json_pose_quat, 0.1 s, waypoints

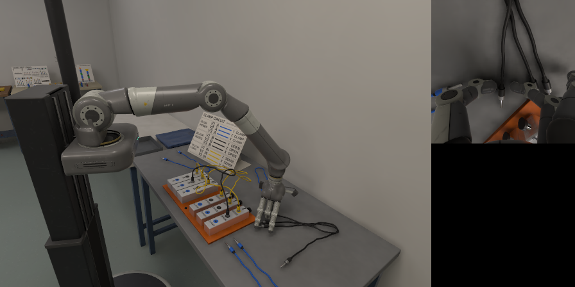R 732 -5 869, -1 -3 -100, -58 -82 3, 24, tips 0 -25 158, 30 125 156, 0 22 160, -30 124 157. Base. Camera 311 -843 1619, 17 90 -41, 99 -17 3
{"arm": {"position": [0.732, -0.005, 0.869], "rotation": [0.014, 0.953, -0.303, -0.002], "gripper": 0.024, "thumb": [0.000, -0.025, 0.158], "index": [0.030, 0.125, 0.156], "middle": [0.000, 0.022, 0.160], "ring": [-0.030, 0.124, 0.157]}, "base": [0.000, 0.000, 0.000]}

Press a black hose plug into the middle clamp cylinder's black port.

{"arm": {"position": [0.731, -0.005, 0.869], "gripper": 0.014, "thumb": [0.000, -0.020, 0.158], "middle": [0.000, 0.018, 0.160]}, "base": [0.001, 0.000, 0.000]}
